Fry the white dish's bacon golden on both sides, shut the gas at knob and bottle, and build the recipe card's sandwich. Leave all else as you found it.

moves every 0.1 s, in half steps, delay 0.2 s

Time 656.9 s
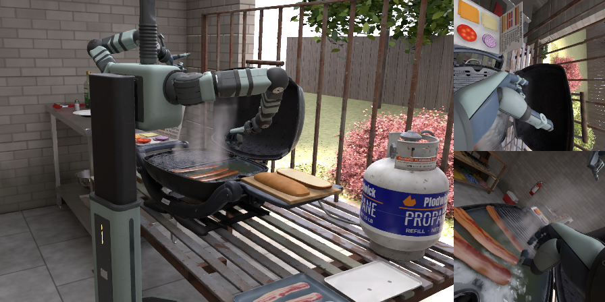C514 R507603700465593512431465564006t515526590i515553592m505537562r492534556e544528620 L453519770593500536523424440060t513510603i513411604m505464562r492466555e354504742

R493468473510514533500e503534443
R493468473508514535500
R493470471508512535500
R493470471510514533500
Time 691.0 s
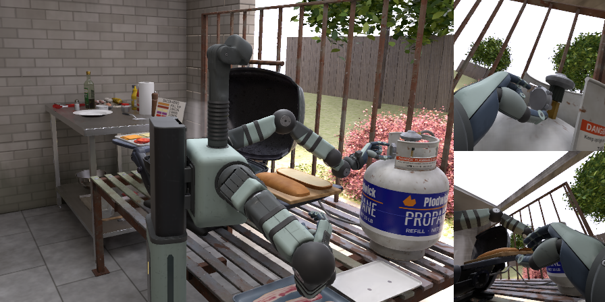C514 R566628558463500593563427526026t513520604i517559605m504558605r489559602e549611458 L656594647599500483484527405037t513495604i513426605m505464563r492466555e551562637

L498498500412502517500
L498498500412502517500e481494542
L496498503409500515500
L496498503409500515500
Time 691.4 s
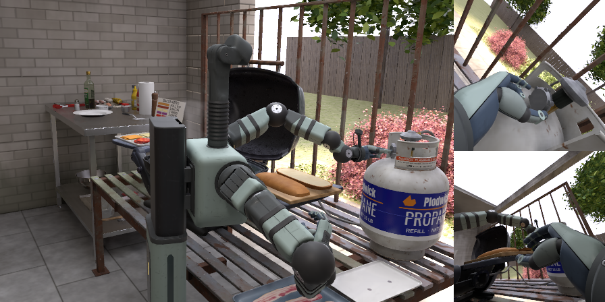C514 R566628559463500593563427526026t513520604i517559605m504558605r489559602e549611458 L656594647598500482484460410037t513495604i513426605m505464563r492466555e546559649

L496500503411502515500
L498500502417502514500
L504500499449502509500
L510500498
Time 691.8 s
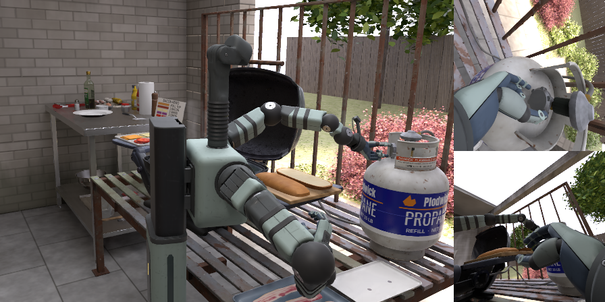C514 R566628559463500593563427526026t513520604i517559605m504558605r489559602e549611458 L656594647599500483490416447037t513495604i513426605m505464563r492466555e543561657

L513500496498500502500
L512498496
L506498499
hold
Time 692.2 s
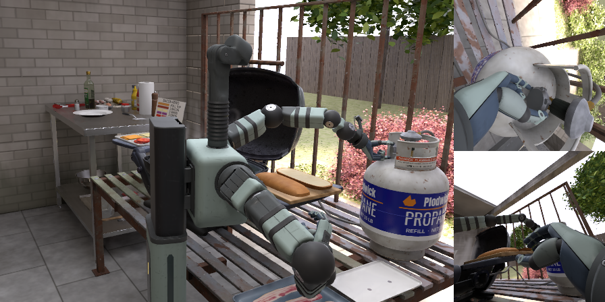C514 R566628558463500593563427526026t513520604i517559605m504558605r489559602e549611458 L659593646598500483492412454037t513495604i513427605m505464563r492466555e545563655

hold
hold
Lt500497500i500502500
Lt500495500i500504500
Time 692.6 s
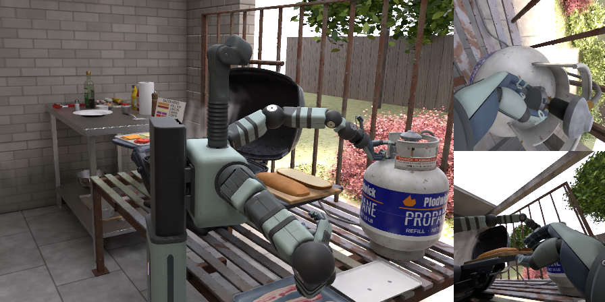C514 R566628559463500593563427526026t513520604i517559605m504558605r489559602e549611458 L660594646598500483492412454037t513495604i513427606m505464563r492466555e545563654

hold
Lt500501500i500504500
Lt500499500i500500499
Lt501481498i502517498m500500499r500500499
